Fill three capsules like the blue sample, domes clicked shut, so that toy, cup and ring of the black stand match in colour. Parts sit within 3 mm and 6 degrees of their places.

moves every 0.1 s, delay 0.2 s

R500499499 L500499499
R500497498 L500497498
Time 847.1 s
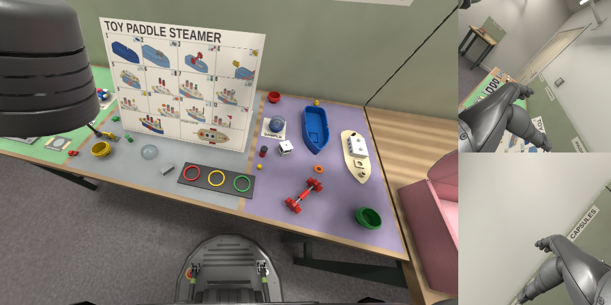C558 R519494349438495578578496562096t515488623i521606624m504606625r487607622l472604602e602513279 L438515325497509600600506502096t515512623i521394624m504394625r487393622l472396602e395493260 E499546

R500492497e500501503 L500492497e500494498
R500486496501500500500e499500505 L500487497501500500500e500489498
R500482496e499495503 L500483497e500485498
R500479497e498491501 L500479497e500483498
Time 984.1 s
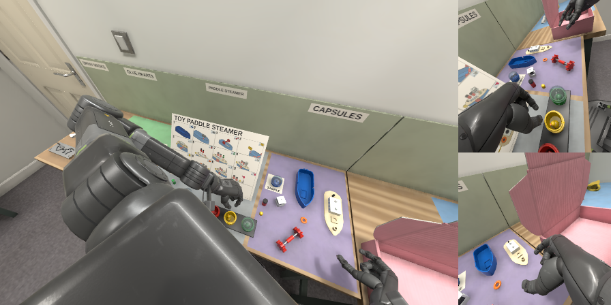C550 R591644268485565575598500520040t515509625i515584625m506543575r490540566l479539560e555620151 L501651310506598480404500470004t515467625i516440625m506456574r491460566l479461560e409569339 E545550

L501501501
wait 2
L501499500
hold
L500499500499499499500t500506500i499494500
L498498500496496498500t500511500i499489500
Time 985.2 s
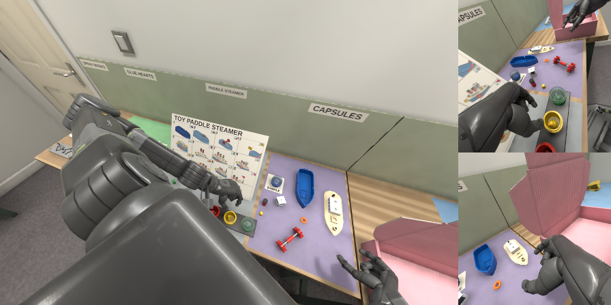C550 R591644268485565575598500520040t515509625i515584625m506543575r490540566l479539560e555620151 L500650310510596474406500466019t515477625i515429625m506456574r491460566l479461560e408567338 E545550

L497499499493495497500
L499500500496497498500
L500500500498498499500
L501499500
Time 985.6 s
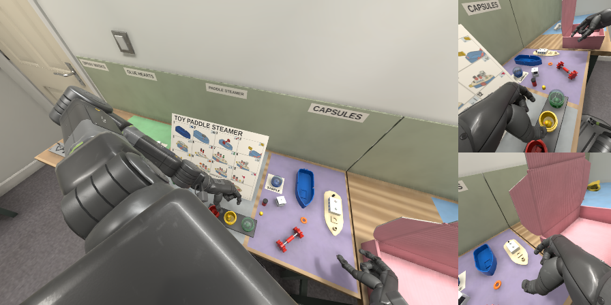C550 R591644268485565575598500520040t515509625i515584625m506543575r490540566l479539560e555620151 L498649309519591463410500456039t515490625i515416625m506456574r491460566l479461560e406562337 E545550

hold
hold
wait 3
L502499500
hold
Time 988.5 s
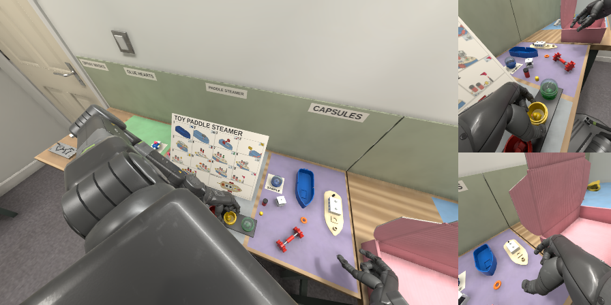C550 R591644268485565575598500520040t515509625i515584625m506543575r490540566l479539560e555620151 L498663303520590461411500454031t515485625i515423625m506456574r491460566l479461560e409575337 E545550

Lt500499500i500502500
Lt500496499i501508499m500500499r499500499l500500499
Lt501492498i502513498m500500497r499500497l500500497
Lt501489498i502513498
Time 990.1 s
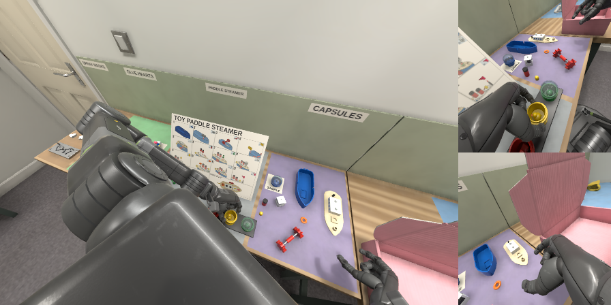C550 R591644268485565575598500520040t515509625i515584625m506543575r490540566l479539560e554620151 L499660303508591460412488455028t515483624i514425625m506456564r490459557l478459552e411574339 E544550

hold
L501499501r499499499
hold
hold
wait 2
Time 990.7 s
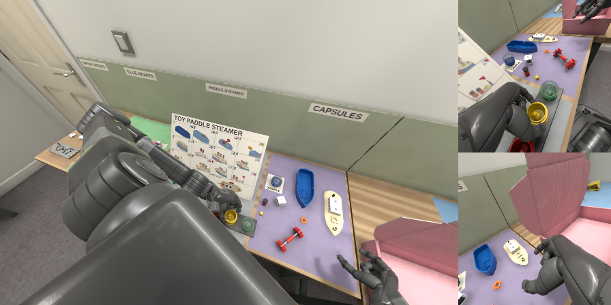C550 R591644268485565575598500520040t515509625i515584625m506543575r490540566l479539560e555620151 L499660304508591460412488454028t515483624i514425625m506455563r490458556l478458551e411574339 E545550

hold
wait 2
L499500500501500495500
L497499500501500488500
L497501499500500489500
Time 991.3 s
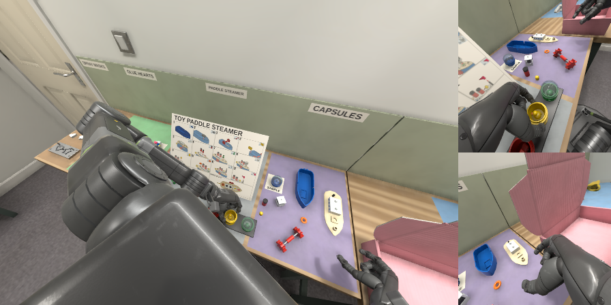C550 R591644268485565575598500520040t515509625i515584625m506543575r490540566l479539560e555620151 L499660304509591460412489454028t515483624i514425625m506455563r489458556l478458551e411574339 E545550

L498504499
L501505500500500498500
L502505501
L501505501
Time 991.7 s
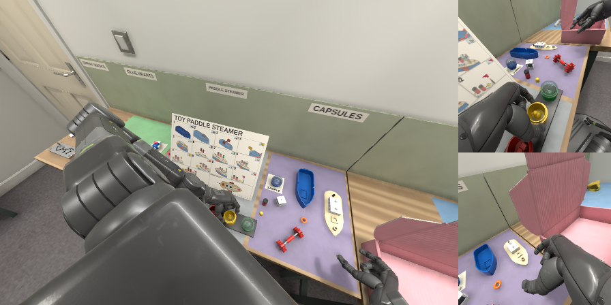C550 R591644268485565575598500520040t515509625i515584625m506543575r490540566l479539560e555620151 L498661304520590461411500454028t515483624i514425625m506455563r489458556l478458551e409573337 E545550

L501504500t499489499r500499500
hold
L501500500
hold
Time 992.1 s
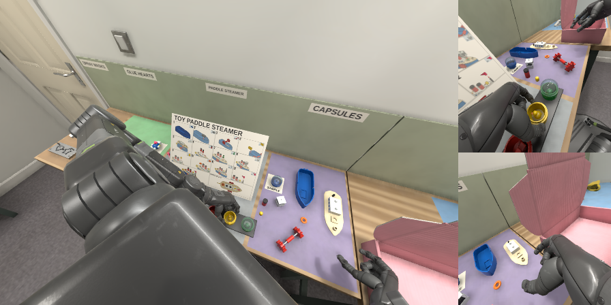C550 R591644268485565575598500520040t515509625i515584625m506543575r490540566l479539560e555620151 L498663303520590461411500454029t514483624i514425625m506455563r490457556l478458551e408575337 E545550

hold
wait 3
Le496503495
Le493505491
Le491506489
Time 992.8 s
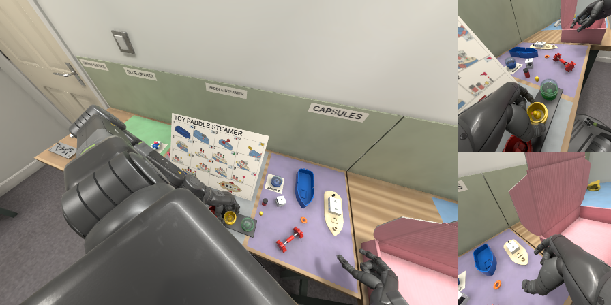C550 R591644268485565575598500520040t515509625i515584625m506543575r490540566l479539560e555620151 L498663304520590461411500454029t514483624i515425625m506455563r490457556l478458551e408575337 E545550

Le492507489
Le492507489
Le492507488
Le491508486
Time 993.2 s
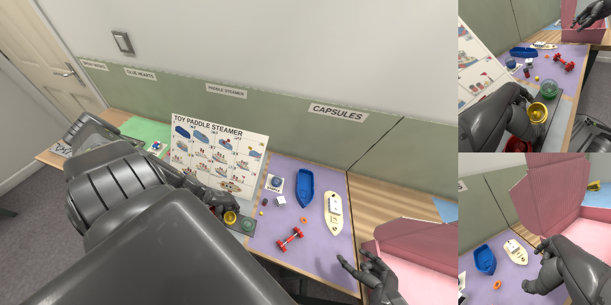C550 R591644268485565575598500520040t515509625i515584625m506543575r490540566l479539560e555620151 L498663303520590461411500454028t514483624i515425625m506455563r490457556l478458551e405577333 E545550

Le492509485
Le491509484
Le491510482
Le492511481
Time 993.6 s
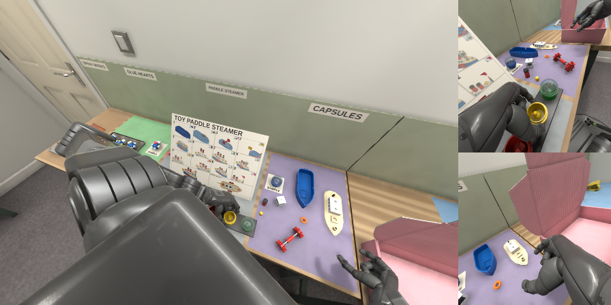C550 R591644268485565575598500520040t515509625i515584625m506543575r490540566l479539560e555620151 L498663303520590461411500454029t514483624i515425625m506455563r490457556l478458551e401580327 E545550

Le492512479
Le493513478
Le493514476
Le493516472
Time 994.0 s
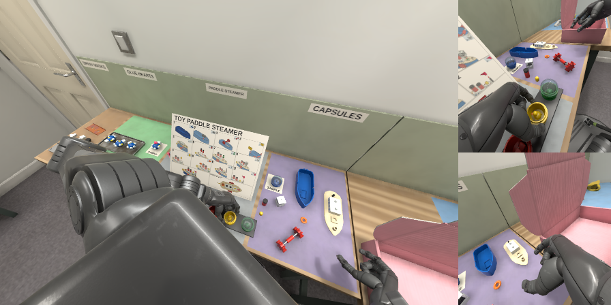C550 R591644268485565575598500520040t515509625i515584625m506543575r490540566l479539560e555620151 L498663304521590461411500454029t514483624i515425625m506455563r490457556l478458551e398585319 E545550

Le494517468
Le496519464
Le500523459
Le503525456
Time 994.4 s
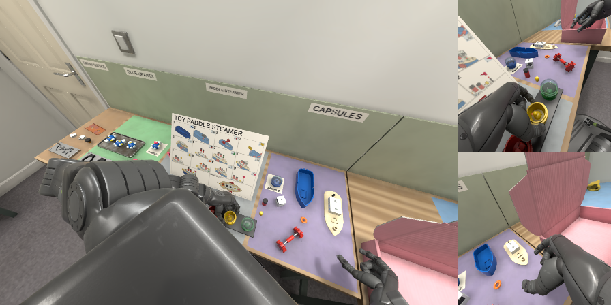C550 R591644268485565575598500520040t515509625i515584625m506543575r490540566l479539560e555620151 L498663304521590461411500454029t514483624i515425625m506455563r490457556l478458551e395592307 E545550

Le505521460
hold
Lt502488498e502504492
hold
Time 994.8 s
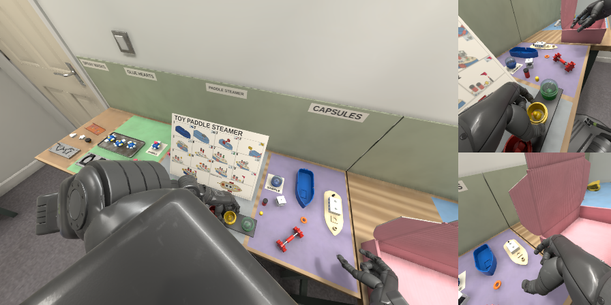C550 R591644268485565575598500520040t515509625i515584625m506543575r490540566l479539560e555620152 L498663304521590461411500454029t514483624i515425625m506455563r490457556l478458551e395602290 E545550

hold
hold
Le502504491
Le507512477
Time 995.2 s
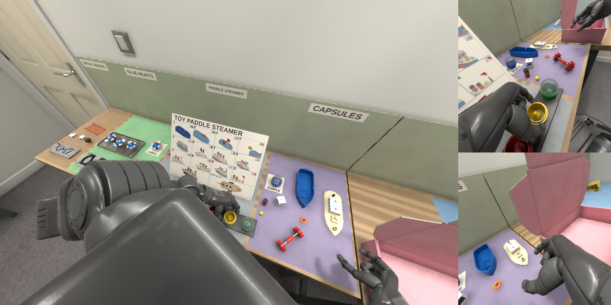C550 R591644268485565575598500520040t515509625i515584625m506543575r490540566l479539560e555620151 L498663304520590461411500454028t515483624i515425625m506455563r490457556l478458551e396603287 E545550

L501500500500500501500e512517468
Le515518465
Lt500489498i502512498e518518465
Le520517466
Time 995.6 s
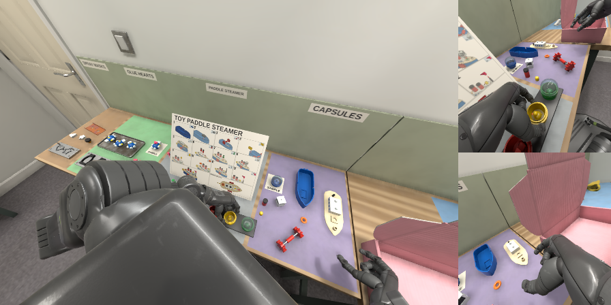C550 R591644268485565575598500520040t515509625i515584625m506543575r490540566l479539560e555620151 L498663304520590461411500454028t515483624i515425625m506455563r490457556l478458551e398607279 E545550

Le523516467
Le526515468
Le528514470
Le524511477
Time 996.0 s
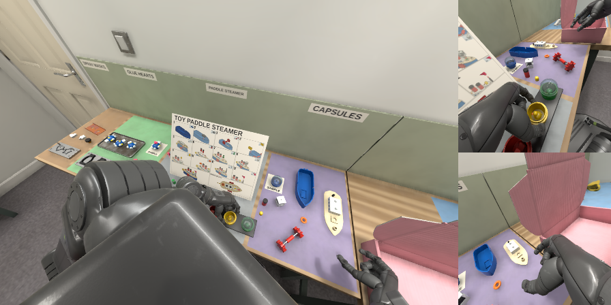C550 R591644268485565575598500520040t515509625i515584625m506543575r490540566l479539560e555620152 L498663304520590461411500454028t514483624i515425625m506455563r490457556l478458551e408615264 E545550

hold
hold
hold
Lt500494499i500506499
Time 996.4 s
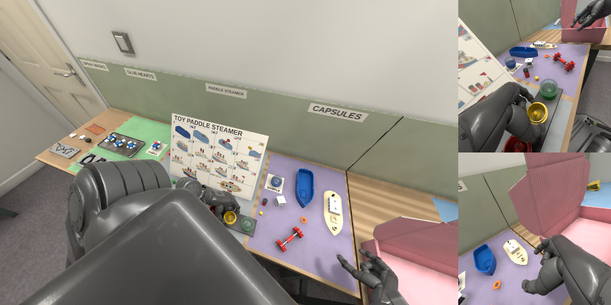C550 R591644268485565575598500520040t515509625i515584625m506543575r490540566l479539560e555620152 L498663304520590461411500454029t514483624i515425625m506455563r490457556l478458551e417620255 E544550

Lt499500500i500501500e495497503
Lt500501500i500499500
L500499501t500501500i500498500
Lt500502500i500498500
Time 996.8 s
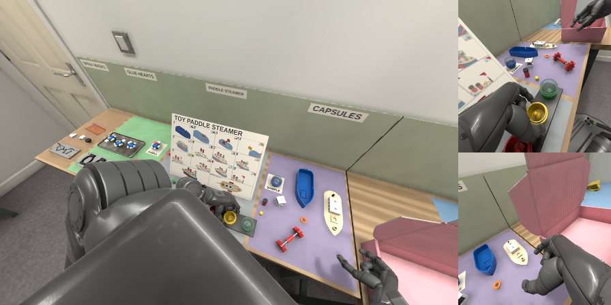C550 R591644268485565575598500520040t515509625i515584625m506543575r490540566l479539560e555620152 L498663304520590461411500454030t514484624i515424625m506455563r490457556l478458551e416620256 E545550

Lt500503500i500498500
Lt500506500i500494500m500501504r500502503l501502502
Lt501505500m500500506r500503504l501503503
Lm500500506r500502507l501502505
Li500498500m500500506
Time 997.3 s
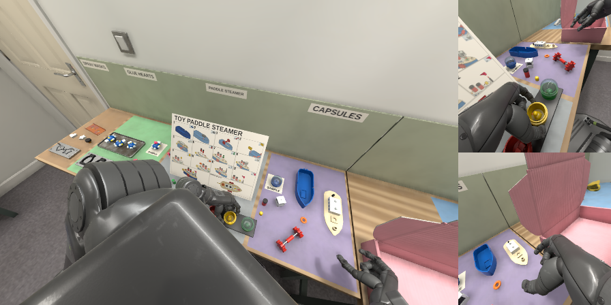C550 R591644268485565575598500520040t515509625i515584625m506543575r490540566l479539560e555620152 L498663304520590461411500454035t514488624i515420625m506455564r490457557l478459551e416619256 E545550

Lm500501505r500501503l500500503
Lm500501504r500500502
Lr500500502l500500502e496498502
Lr500500502e493497505
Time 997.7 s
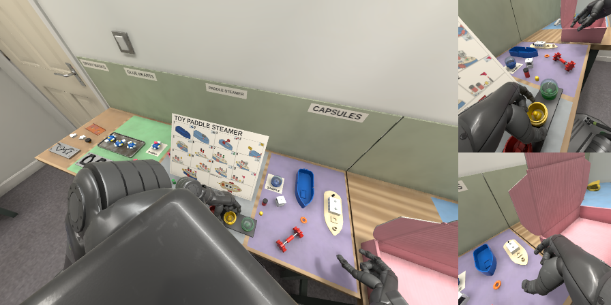C550 R591644268485565575598500520040t515509625i515584625m506543575r490540566l479539560e555620152 L498663304520590461411500454040t515491624i515416625m506456571r490460563l479461556e416619256 E545550

L500494501r500500502l501500502
L500483502
L494476505499497499500
L484474509499492498500
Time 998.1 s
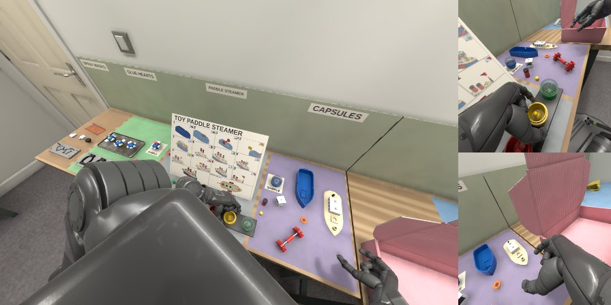C550 R591644268485565575598500520040t515509625i515584625m506543575r490540566l479539560e555620152 L498662304520590461411500454040t515491624i515416625m506457574r490460565l478461559e414619258 E545550

L475477512498488497500
L469483514497485496500
L466490514497483495500
L466494514498482495500
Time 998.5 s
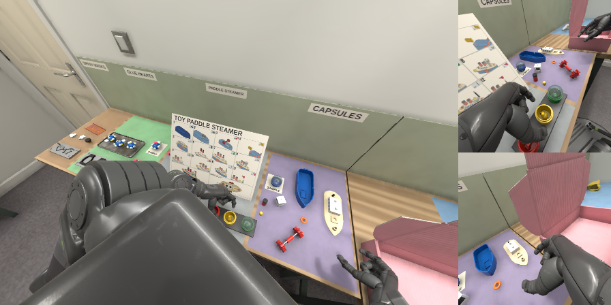C550 R591644268485565575598500520040t515509625i515584625m506543575r490540566l479539560e555620151 L492652307526589462417501445040t515491624i515416625m506457574r490460566l479461559e409614255 E544550

L466496514498482496500
L466498515497482496500e504487476
L467500515497483496500e507491478
L466501514497483496500
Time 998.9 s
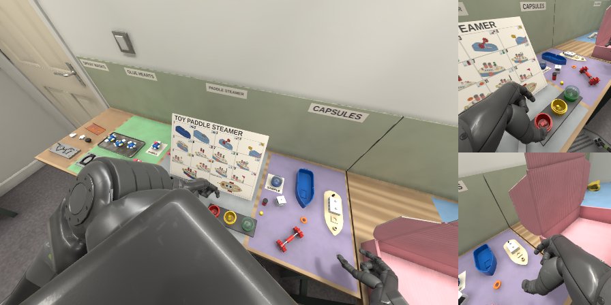C550 R591644268485565575598500520040t515509625i515584625m506543575r490540566l479539560e555620152 L477648314542585468434504425040t515491624i515416625m506457574r490460566l479461559e406605244 E545550

L467502513497482496500
L467503514497482495500
L467505514498482495500
L467507514498483496500
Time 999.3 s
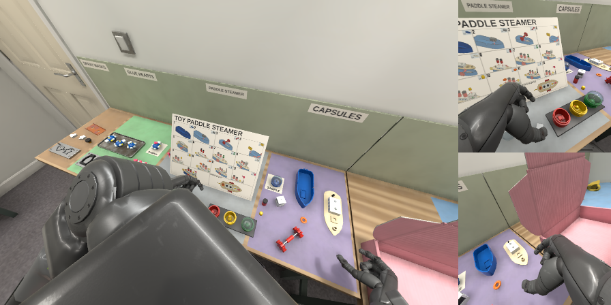C550 R591644268485565575598500520040t515509625i515584625m506543575r490540566l479539560e555620152 L463649320555580477457504410040t515491624i515416625m506457574r490460566l479461559e409602236 E545550

L468509513497483496500
L470511512497484496500
L473511511498486497500e501501498
L479509510498488498500e500500499
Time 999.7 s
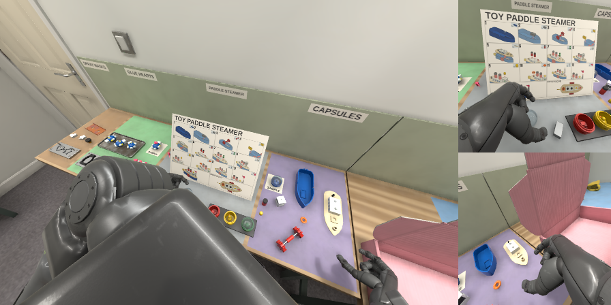C550 R591644268485565575598500520040t515509625i515584625m506543575r490540566l479539560e555620152 L448651327565575491483503402040t515491624i515416625m506457574r490460566l479461559e412602233 E545550

L485506507499491498500e502501499
L491504505499495499500e503502499
L496502503499497500500e502501499
Le501500499
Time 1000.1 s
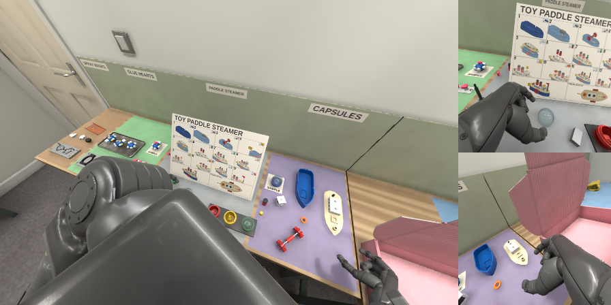C550 R591644268485565575598500520040t515509625i515584625m506543575r490540566l479539560e555620152 L439655331570572501501500400040t515491624i515416625m506457574r490460566l479461559e413603233 E545550

hold
hold
hold
L508505501e498498499
L516511501e501501500
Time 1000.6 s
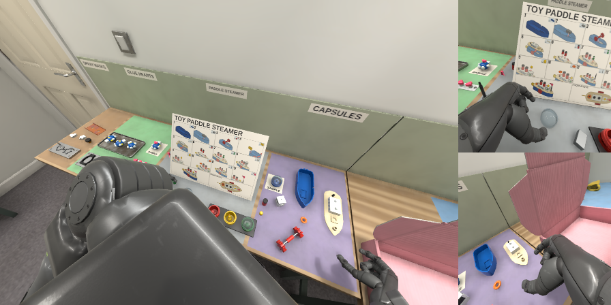C550 R591644268485565575598500520040t515509625i515584625m506543575r490540566l479539560e555620152 L437656332570572502504500400040t515491624i515416625m506457574r490460566l479461559e413603233 E545550

L522515501501500500500e503504501
L523516501e504505501
L518516501
L511515501
